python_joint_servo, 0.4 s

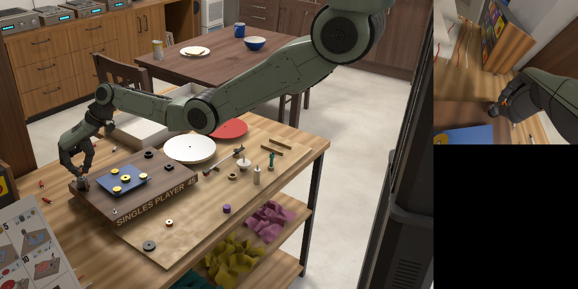R joints 12 46 45 29 -66 -52, 815 -48 128, 0 0 -100, 83 56 0, 4, tips 19 42 148, 31 64 150, 7 65 150, -13 52 67. Torso joints 734. Base. Camera 56 831 869, 28 -81 -52, -94 -33 0
arm.servo_j([0.205, 0.795, 0.785, 0.499, -1.148, -0.911])
arm.gripper.move(0.004)
arm.move_thumb(0.019, 0.042, 0.148)
arm.move_index(0.031, 0.064, 0.150)
arm.move_middle(0.007, 0.065, 0.150)
arm.move_ring(-0.013, 0.052, 0.067)
torso.move(0.734)
base.move(0.000, 0.000, 0.000)

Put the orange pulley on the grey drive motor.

arm.servo_j([0.206, 0.794, 0.780, 0.501, -1.142, -0.915])
arm.gripper.move(0.000)
arm.move_thumb(0.021, 0.053, 0.144)
arm.move_index(0.030, 0.057, 0.147)
arm.move_middle(0.007, 0.060, 0.147)
